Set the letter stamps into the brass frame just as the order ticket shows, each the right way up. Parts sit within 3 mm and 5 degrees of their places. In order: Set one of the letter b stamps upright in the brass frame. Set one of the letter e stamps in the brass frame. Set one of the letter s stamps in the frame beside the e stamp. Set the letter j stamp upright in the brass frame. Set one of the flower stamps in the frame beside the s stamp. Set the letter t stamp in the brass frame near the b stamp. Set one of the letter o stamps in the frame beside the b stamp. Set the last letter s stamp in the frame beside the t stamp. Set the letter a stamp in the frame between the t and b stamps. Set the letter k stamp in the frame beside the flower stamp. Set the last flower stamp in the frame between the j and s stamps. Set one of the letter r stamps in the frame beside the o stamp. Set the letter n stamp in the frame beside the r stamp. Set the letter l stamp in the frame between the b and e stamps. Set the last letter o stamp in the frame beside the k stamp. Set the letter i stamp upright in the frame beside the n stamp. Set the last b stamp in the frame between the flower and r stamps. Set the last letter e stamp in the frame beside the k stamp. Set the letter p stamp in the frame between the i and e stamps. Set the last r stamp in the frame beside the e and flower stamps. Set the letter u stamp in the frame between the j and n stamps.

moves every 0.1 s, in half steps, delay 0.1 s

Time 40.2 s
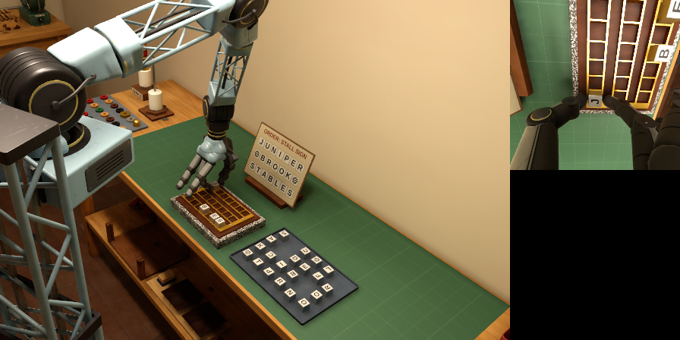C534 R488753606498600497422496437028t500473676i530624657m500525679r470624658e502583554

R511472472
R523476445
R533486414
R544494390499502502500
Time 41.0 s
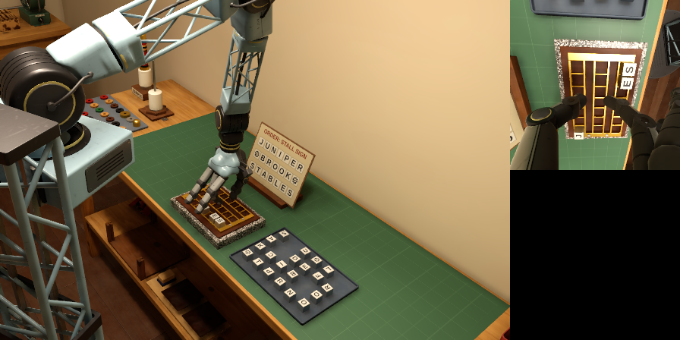C534 R501749572497600497421496439028t500473676i530624657m500525679r470623659e509569537

R548518377
R548522377499502502500
R543524388499502502500
R536524402
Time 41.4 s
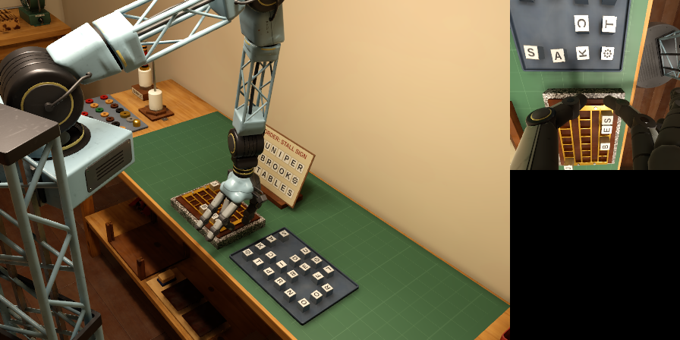C534 R512753545496600498420496440028t500473676i530624657m500525679r470623659e515570529

R525520432498502499500
R514514465
R507508485
hold
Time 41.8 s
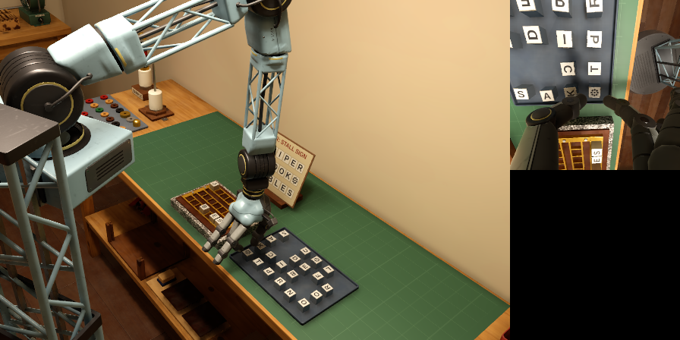C534 R516757533496600498419496441028t500473676i530624657m500525679r470623659e514572532

hold
hold
hold
hold
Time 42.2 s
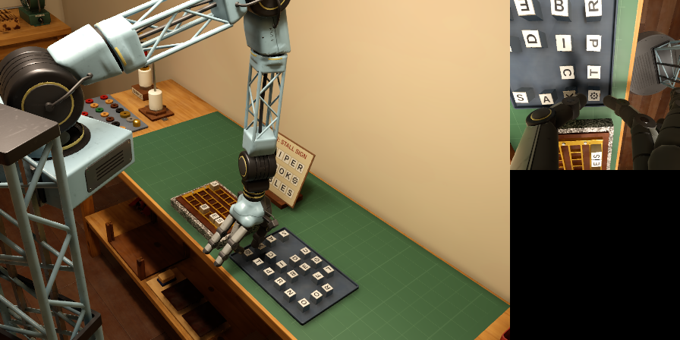C534 R517757532497600497419496441028t500473676i530624657m500525679r470623659e513572533

R500514500
R499528502500498500500
R499530502
R502520501
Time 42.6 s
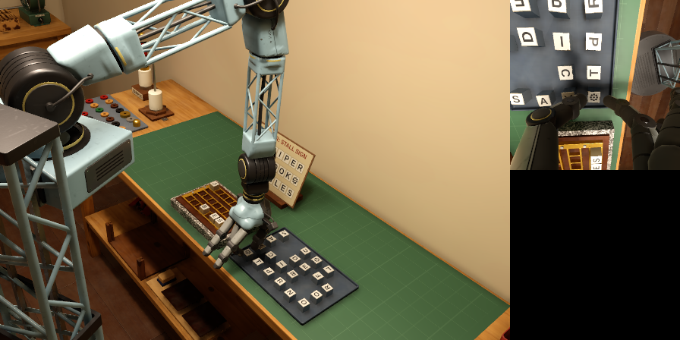C534 R516761532496600497420495440028t500473676i530624657m500525679r470623659e511577539

R501512498
hold
hold
hold
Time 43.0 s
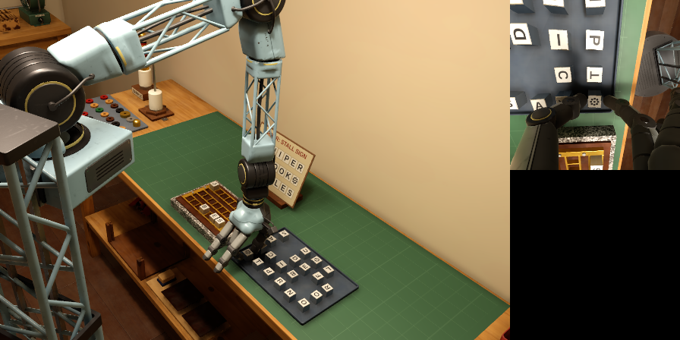C534 R516763532497600497420496440028t500474676i530624657m500525679r470623659e510579541

Rt500502500m500497500r500502498
Rt500505500m500494500
hold
Rt500505500m500495500
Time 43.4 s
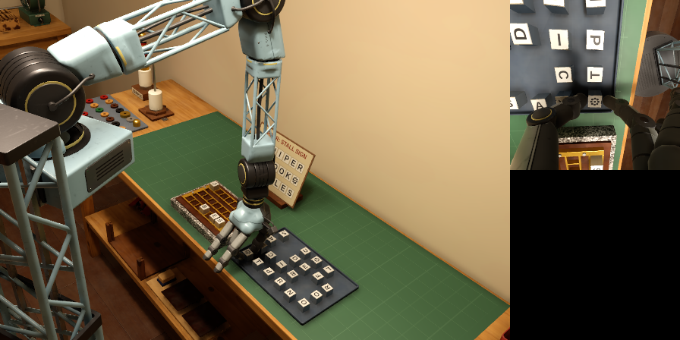C534 R517763532497600497420496440022t500476676i530624657m500521679r470622659e510579541

Rt500502499i500499501m500495498r500502498
Rt500502499i500494505r500499501
Ri500493506r500497502
Ri500492506r500497503
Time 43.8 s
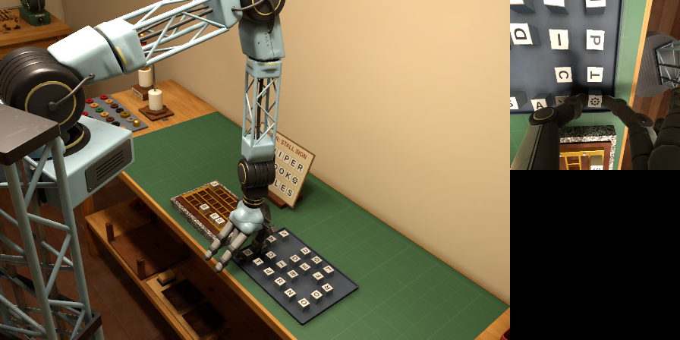C534 R517763532497600497420496440021t500476676i530622659m500520678r470621661e510579541

R500498500i500493505r500497502
R500488500i500493505r500495504
R500476500
R498462504500504500500
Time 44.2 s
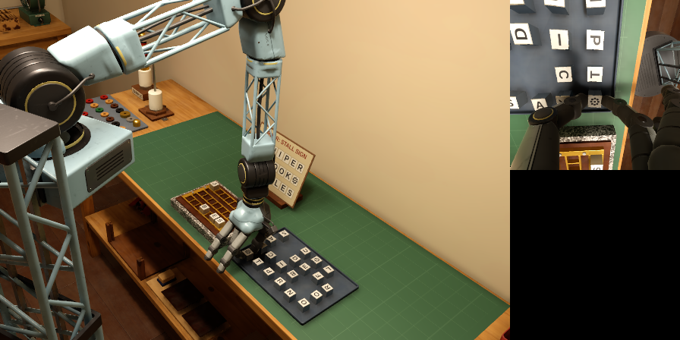C534 R517761532497600497420496440021t500476676i530613666m500520678r470616664e511576539

R496450509500512500500e531450419
R494444523500530500500e524446423
R485446537502550501500e507452451
R479458554501570503500e491464487
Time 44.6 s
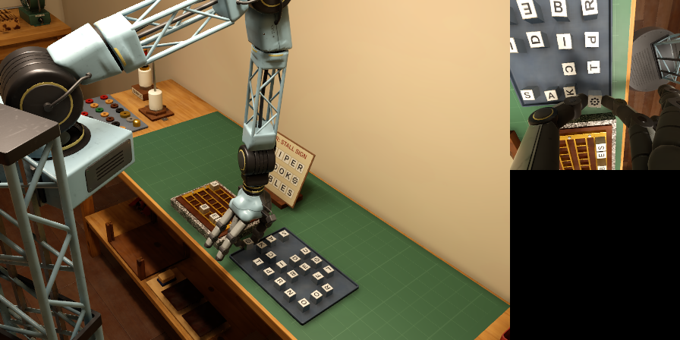C534 R516751536497600498411496454021t500476676i530611667m500520678r470614666e514565527

R475472563499582502500e480476515
R473484573499594502500e470488541
R474496571500592500500e467498553
R475506568500588500500e468506556
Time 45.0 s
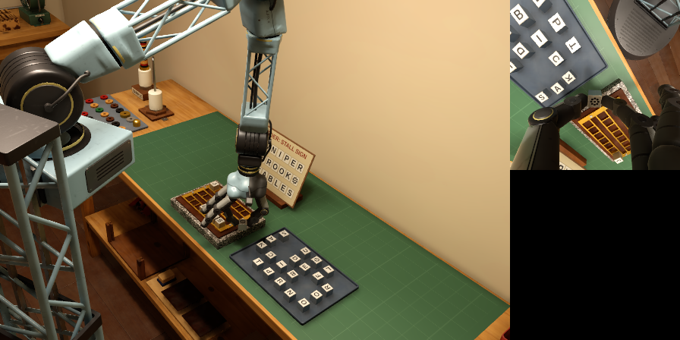C534 R510746552496600501403496523021t500476676i530611667m500520678r470614666e508562534

R476508566500586500500e465508557
R479506559500574500500
R483506547500560500500
R491504529500538500500
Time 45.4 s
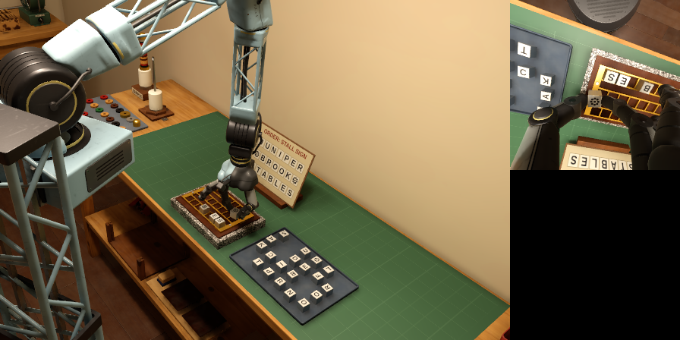C534 R505747565497600503431496572021t500476676i530611667m500520678r470614666e501564545

R496504514500518500500
hold
hold
hold
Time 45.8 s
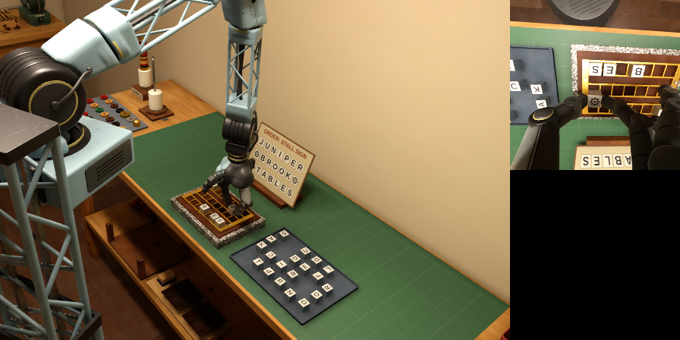C534 R505748566497600503437496577021t500476676i530611667m500520678r470614666e500564547

R500512500499500497500
R500524500498500495500
R497528501
R498524499
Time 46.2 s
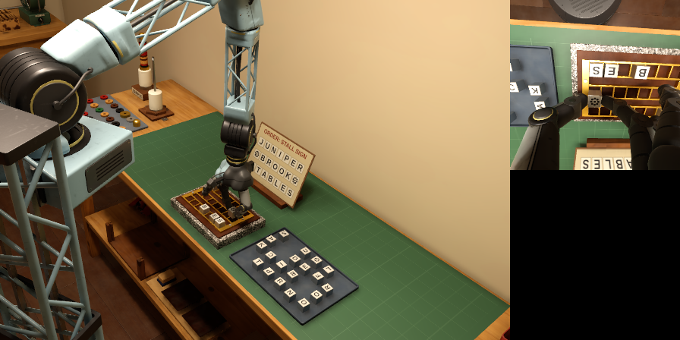C534 R504753566499600502437498577021t500476676i530611667m500520678r470614666e498568551

R502520496
R501518498
R499510502
Ri500499501m500496499
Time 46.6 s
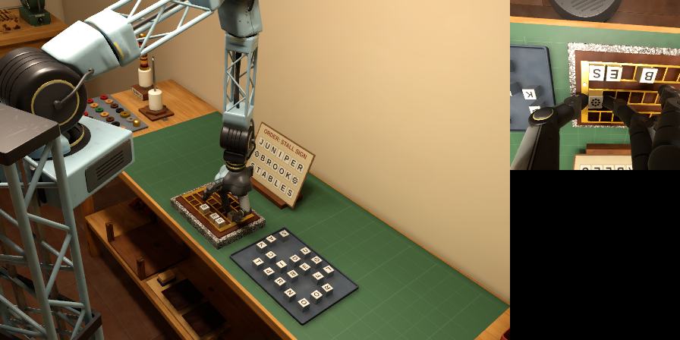C534 R504755566499600502437498577021t500477676i530611667m500521678r470614666e498571553

Rt500502499
hold
Rm500497499
Rt500501500m500499500
Rt500499500i500501499m500501500
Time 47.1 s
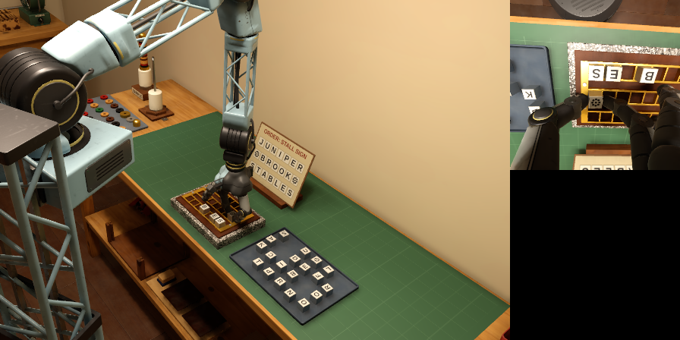C534 R504755566499600502437498577021t500477675i530610668m500521678r470614666e498571553

hold
Rt500498500
Rt500498500m500501499
Rt500496501m500502500
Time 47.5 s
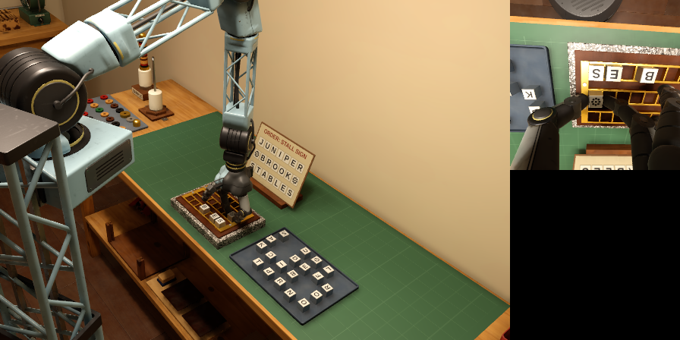C534 R504755566499600502437498577023t500476675i530611667m500523678r470614666e498571553

Rm500502500
Rt500496501
Rt500498500i500505497r500504497
Ri500509494r500507494
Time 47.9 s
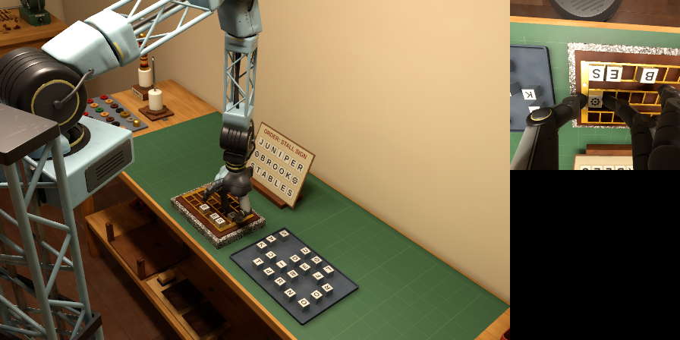C534 R505755566499600502437498577028t500473676i530612667m500524678r470614666e498571553

R500494500i500510492r500508493
R500486500i500507494r500507494
R503476495i500504496
R507472485r500503497
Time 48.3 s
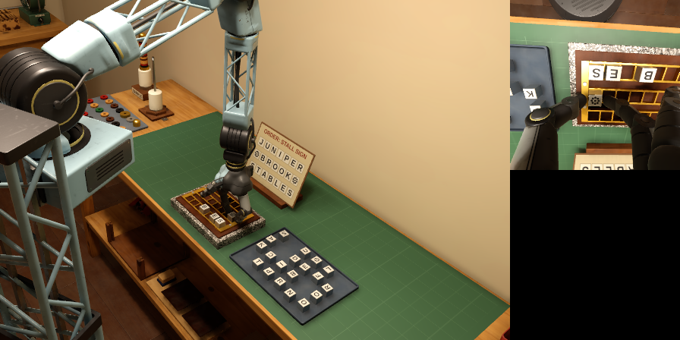C534 R505753566499600502437498577028t500473676i530619662m500525678r470623658e497569552

R518476462
R530484435499502502500r500501499
R542500409501504503500
R547512394
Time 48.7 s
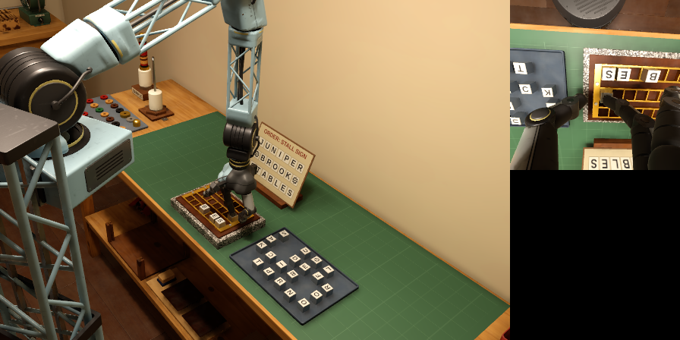C534 R511749553499600502438497578028t500473676i530619662m500525678r470625657e505565541

R549520388501502503500
R550524391
R544524404502502501500
R535522424
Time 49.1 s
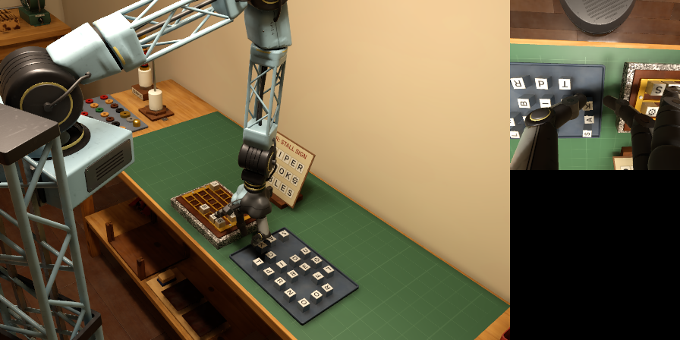C534 R521754530497600504439496579028t500473676i530619662m500525678r470625657e518570522

R521516450
R511510476
R503506493
hold
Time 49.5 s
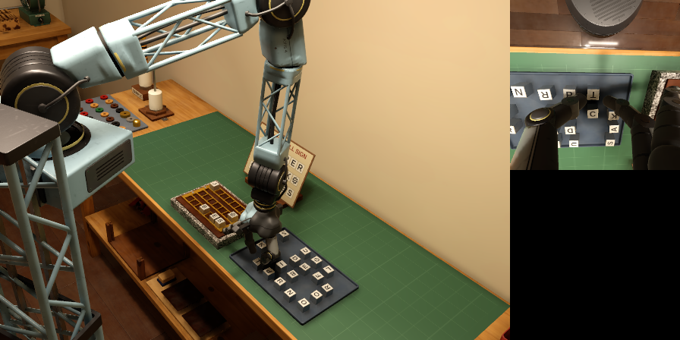C534 R524757523497600504439495579029t500473676i530619662m500525678r470625657e522572516

hold
hold
R500514500
R500528500
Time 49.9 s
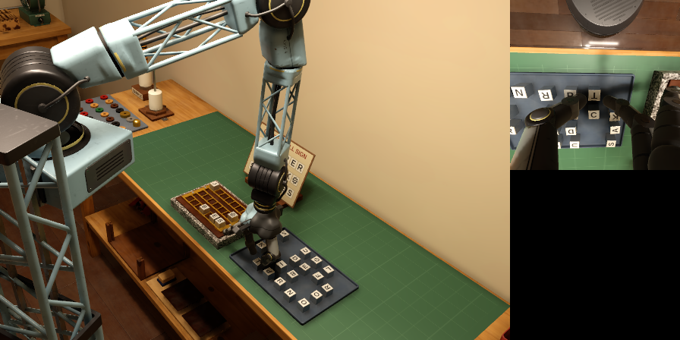C534 R524757523498600504439496579029t500473676i530619662m500525678r470625657e522573517

R500530500
R502522501
R500512500
hold
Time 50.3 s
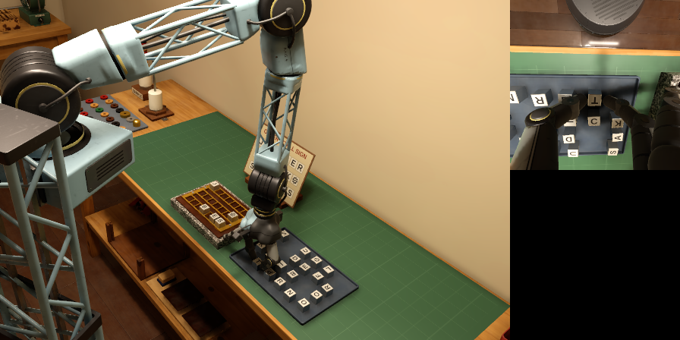C534 R524763523497600503439496579028t500473675i530619662m500525678r470625657e523578519

Rt500500501
hold
Rt500501501i500506495m500498500
Rt500504500m500494500
Rt500506500
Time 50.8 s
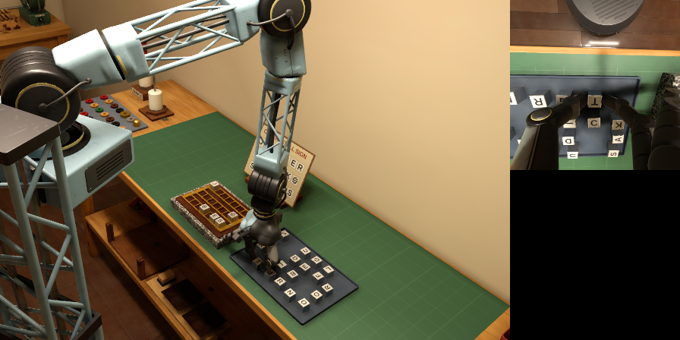C534 R524763523498600503439496579026t500474676i530622660m500523678r470625657e523578519

Rt500506500m500495500
Rt500504499i500500499m500496498r500498502
Ri500497503m500495498r500493506
Ri500495504
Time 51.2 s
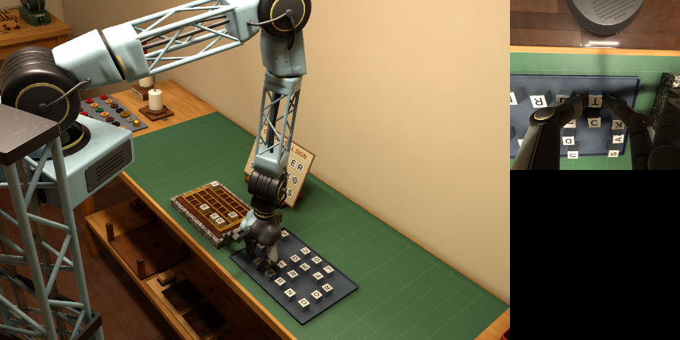C534 R524763523498600504439496579020t500477676i530621660m500521678r470623659e523578519

Rr500492506
R500498500t500502499i500497502r500493505
R500488500i500495503r500494505
R498476499i500494504r500495503
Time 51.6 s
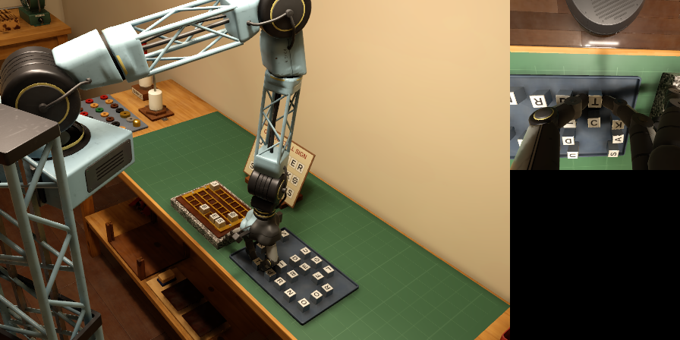C534 R524762523498600504439496579021t500477676i530617664m500521678r470614665e522577519

R494462504i500494504
R489450515
R472444538
R450446561
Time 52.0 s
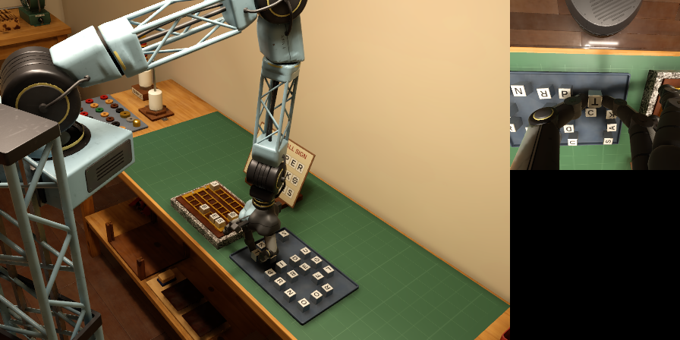C534 R520751528498600504439496579021t500477676i530611667m500521678r470610667e518568520

R431458583
R420472597499498502500
R415486602
R413496603
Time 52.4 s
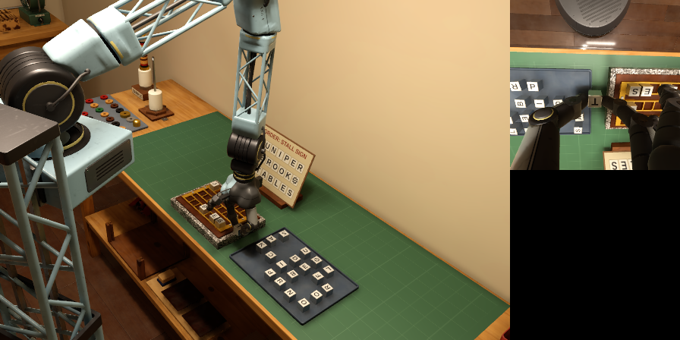C534 R505746546497600503438495579021t500477676i530611667m500521678r470611667e504561539

R415500604500498500500
R415502604
R415504602
R416506600500498500500
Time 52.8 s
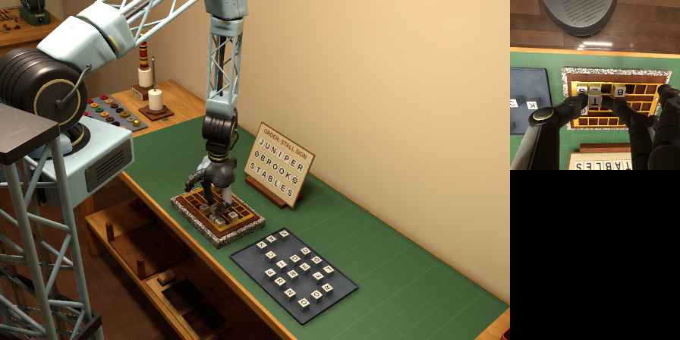C534 R486746569497600503438496578021t500477676i530611667m500521678r470611667e486562559

R427508587
R441508570
R465504543
R482502520
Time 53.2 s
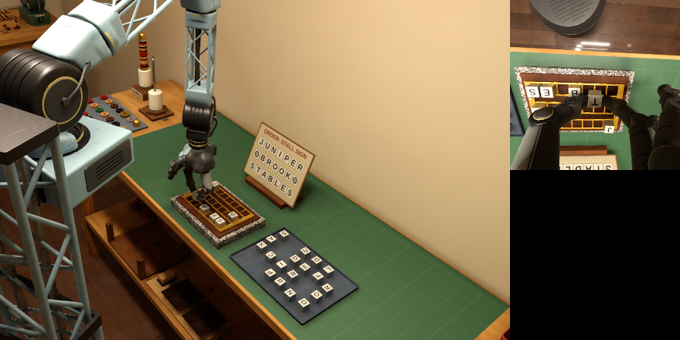C534 R473748584497600503437496578021t500477676i530611667m500521678r470611667e473564570

R495500506
hold
hold
hold
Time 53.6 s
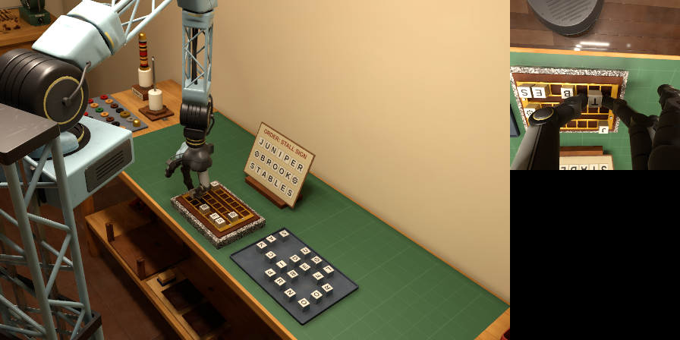C534 R473748585497600503437496578021t500477676i530611667m500521678r470611667e472564570

R502512501
R502522501502498501500
R500526500
R500524500
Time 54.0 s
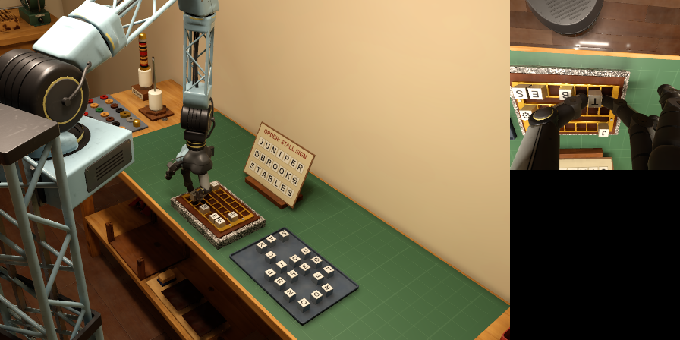C534 R473752586497600504436495577021t500477676i530611667m500521678r470611667e474567571

R500520500
R500516500
R500510500
hold
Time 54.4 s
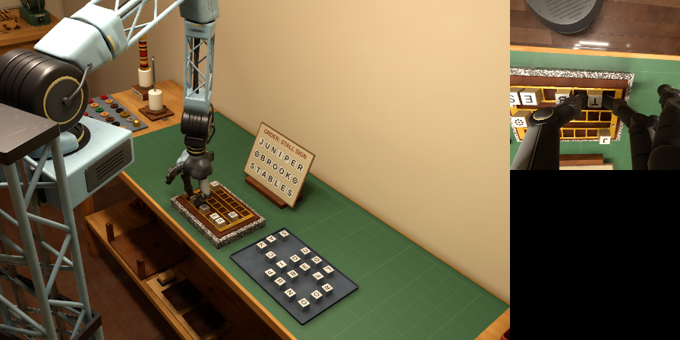C534 R473755586497600504436495577021t500477676i530611667m500521678r470611667e474571572

hold
Rt500502499m500497499
R500500500t500501500m500499500
Rt500499500m500501500
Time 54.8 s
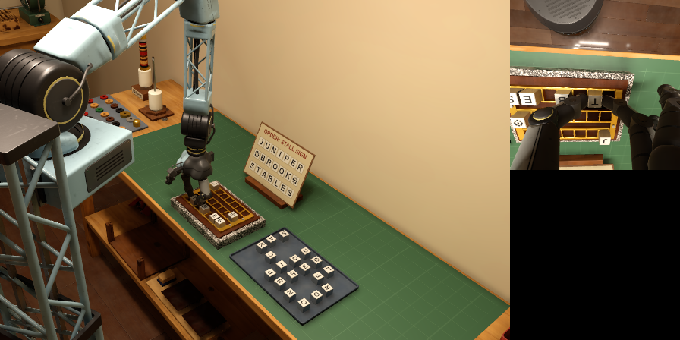C534 R473755586497600504436495577021t500476676i530611667m500521678r470611667e474571572

hold
Rt500499500m500501500
Rt500498500m500501500
Rt500497500m500503500
hold
Ri500506496r500506496
Ri500509493r500509494
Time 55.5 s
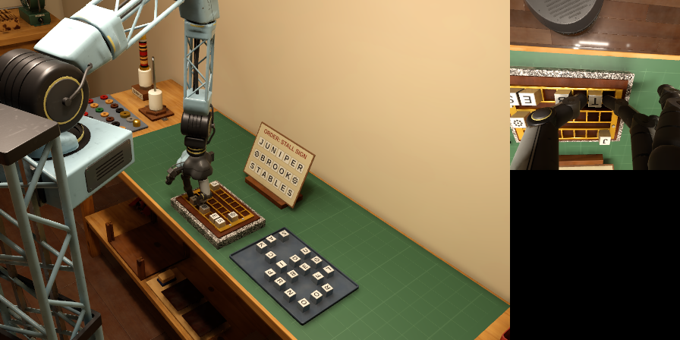C534 R473755586497600504436495577028t500473676i530611667m500524679r470611667e474571572

Ri500511492r500509493
Ri500508493r500508494
Rt500501499i500505496r500506495
R500492500i500503498
